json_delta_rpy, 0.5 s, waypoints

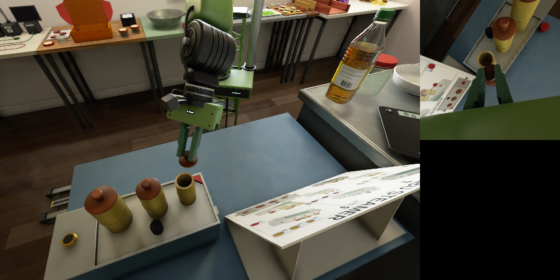R 900 70 1151, 56 -12 -82, -21 -98 0, 18. Base. Camera 1161 184 1508, -68 -14 -72, -20 98 -1

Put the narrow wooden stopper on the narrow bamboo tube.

{"arm": {"position": {"x": 43.2, "y": 1.6, "z": -1.1}, "rotation": {"roll": 0.1, "pitch": 0.2, "yaw": 5.1}, "grip": 0.00}, "base": {"forward": -0.2, "left": -0.4, "turn_left": 0.0}}
